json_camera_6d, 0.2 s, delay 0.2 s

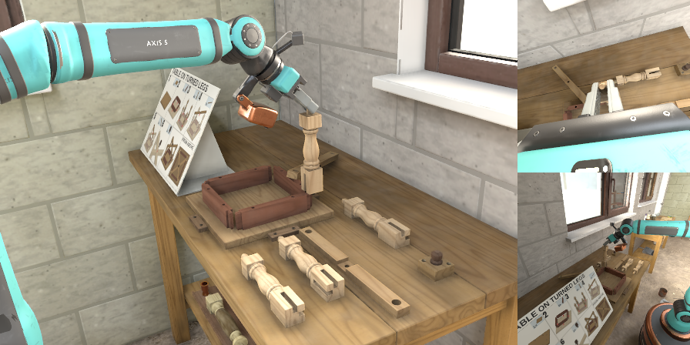R 111 -147 1104, 68 51 53, 42 33 -85, 14. Base. Camera 570, -7 -92 -39
{"arm": {"position": [0.111, -0.147, 1.104], "rotation": [0.603, -0.797, -0.009, 0.420, 0.328, -0.846], "gripper": 0.014}, "base": [0.000, 0.000, 0.000]}

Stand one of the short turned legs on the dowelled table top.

{"arm": {"position": [0.112, -0.142, 1.105], "rotation": [0.603, -0.798, -0.010, 0.420, 0.328, -0.846], "gripper": 0.007}, "base": [0.000, 0.000, 0.000]}
